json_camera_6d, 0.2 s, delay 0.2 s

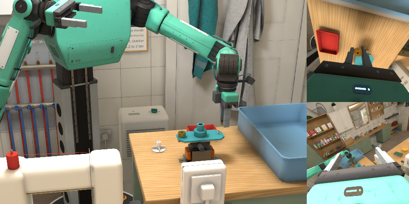R -186 -255 1268, 96 16 -22, -27 51 -82, 110. L 249 69 1488, 0 93 37, 18 36 -91, 26. Base. Camera 733, 0 -93 -37
{"right": {"position": [-0.186, -0.255, 1.268], "rotation": [0.021, -0.845, -0.534, -0.270, 0.509, -0.817], "gripper": 0.110}, "left": {"position": [0.249, 0.069, 1.488], "rotation": [0.983, -0.063, 0.172, 0.184, 0.360, -0.915], "gripper": 0.026}, "base": [0.000, 0.000, 0.000]}

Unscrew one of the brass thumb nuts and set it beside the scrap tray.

{"right": {"position": [-0.186, -0.255, 1.268], "rotation": [0.022, -0.845, -0.534, -0.270, 0.509, -0.817], "gripper": 0.110}, "left": {"position": [0.259, 0.080, 1.511], "rotation": [0.899, 0.166, -0.406, -0.438, 0.326, -0.838], "gripper": 0.000}, "base": [0.000, 0.000, 0.000]}
